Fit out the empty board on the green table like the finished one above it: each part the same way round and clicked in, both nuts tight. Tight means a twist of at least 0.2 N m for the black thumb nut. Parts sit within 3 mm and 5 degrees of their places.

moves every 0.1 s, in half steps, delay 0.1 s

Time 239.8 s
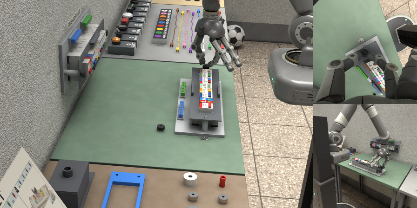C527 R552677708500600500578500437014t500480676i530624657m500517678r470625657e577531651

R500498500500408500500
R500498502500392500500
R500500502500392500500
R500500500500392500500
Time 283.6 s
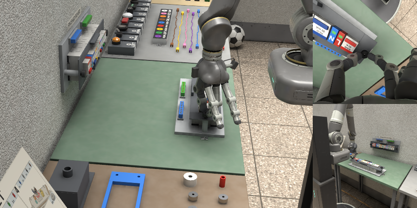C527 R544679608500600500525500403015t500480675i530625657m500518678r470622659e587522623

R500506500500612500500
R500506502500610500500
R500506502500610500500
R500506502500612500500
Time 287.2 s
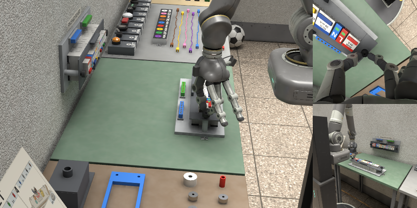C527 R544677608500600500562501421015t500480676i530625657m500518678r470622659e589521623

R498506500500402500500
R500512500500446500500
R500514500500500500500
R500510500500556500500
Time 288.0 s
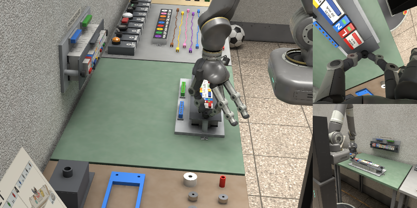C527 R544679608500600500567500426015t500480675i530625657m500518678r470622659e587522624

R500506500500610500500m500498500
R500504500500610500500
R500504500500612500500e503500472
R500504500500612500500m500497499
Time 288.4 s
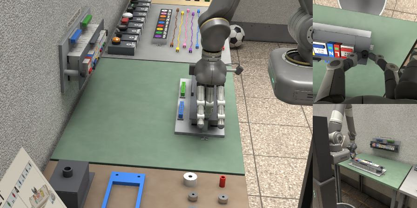C527 R544679608500600500490500401018t500479676i530625657m500520679r470622659e587522620

R500502500500610500500m500496499
R500502500500612502500
R500504500500612502500m500495499
R500504500500610500500t500501501
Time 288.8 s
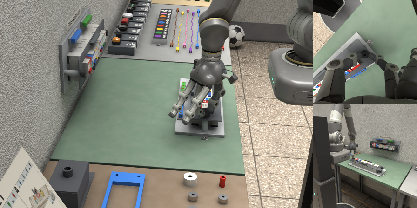C527 R543679608500600500419500442018t500479676i530625657m500520679r470622659e588522615

R500504502500610500500
R500504502500612500500t500502500m500495498
R502504500500612500500t500502500m500494498
R502504500500610502500
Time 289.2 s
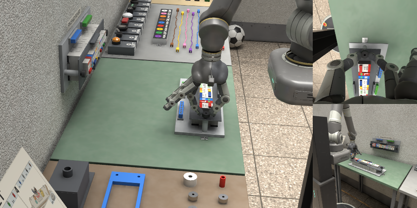C527 R543679608500600500402500522018t500479676i530625657m500520679r470622659e589522610

R502502502500602502500t500502500
R500494502500570500500
R500488500500536500500m500493498
R500490500500516500500t500503499
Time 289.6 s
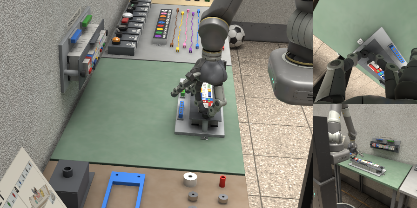C527 R543678609500600500440500580016t500479677i530625657m500518678r470622659e591522607

Rt500501499m500499500
Rt500500499m500502500
Rt500499500m500504501
R500500500500488500500m500504501
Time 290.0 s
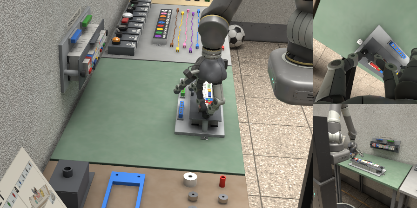C527 R543677609500600500446500584010t500481676i530625657m500514677r470622659e592522607

R500500500500448500500
R500498498500408500500
R500498500500390500500
R500500500500388500500
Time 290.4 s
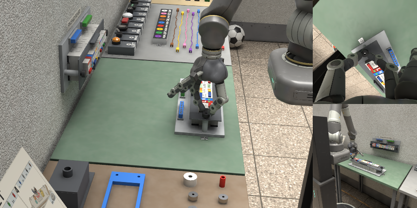C527 R543677608500600500418500557014t500480676i530625657m500518678r470622659e592522609

R500500500500392500500
R500500500500394500500
R500500500500394500500
R500500500500394498500
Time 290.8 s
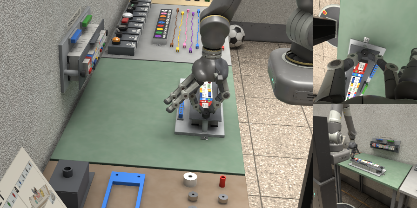C527 R543677608500600500403500476014t500480676i530625657m500518678r470622659e591521613

R500500500500394498500e498500508
R500500500500394500500
R502500500500394500500
R502500500500394500500
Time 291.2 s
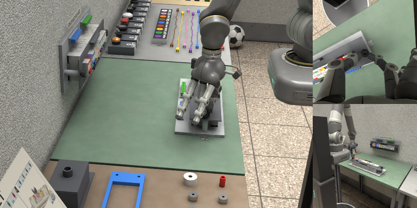C527 R543677608500600500453500412014t500480676i530625657m500518678r470622659e591521616

R500500500500396500500
R500500500500396500500
R500500500500394500500
R500500500500394500500
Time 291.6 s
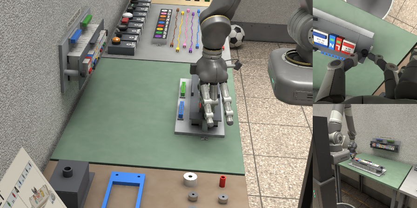C527 R544677608500600500532500405014t500480676i530625657m500518678r470622659e590521620

R500500502500394500500
R502502502502394500500
R502508500502416500500
R500514500
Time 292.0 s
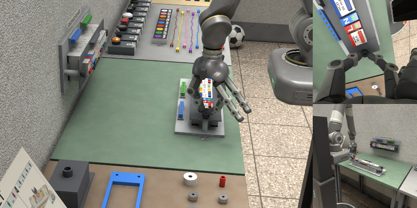C527 R544677608499600500592501460014t500480676i530625657m500518678r470622659e589521623

R498512500500518500500
R500508500498570500500
R500508498498602500500
R500508498500610498500t500498501
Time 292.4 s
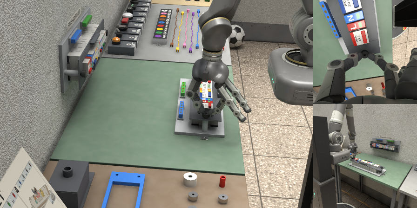C527 R544679608499600500589501454014t500481675i530625657m500519678r470622659e587522623

R500506500500612498500
R500506500500612500500t500498501e495502474
R500508500500610500500m500499500
R500508500500610500500t500497501
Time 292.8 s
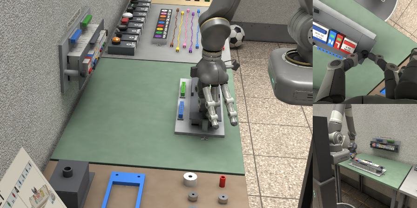C527 R544679608500600501525501403015t500481675i530625657m500519678r470622659e588522618

R500506500498612500500
R500506500498612502500
R500508502500610500500
R500506502500610500500
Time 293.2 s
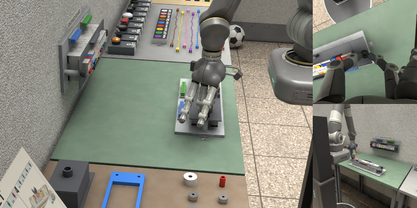C527 R543679608500600500444500417015t500480675i530625657m500518678r470622659e588522614

R500506500500612500500t500498502
R500506502500612500500m500498501e499504470
R500506502500610500500
R502506500500610500500
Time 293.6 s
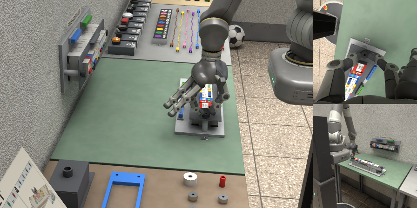C527 R543679608500600500401500486018t500478677i530625657m500519678r470622659e589522609

R502506502500612500500t500501500
R502506502500612500500t500502499m500498500
R502502500500594500500t500503499
R500490498500560500500t500504499
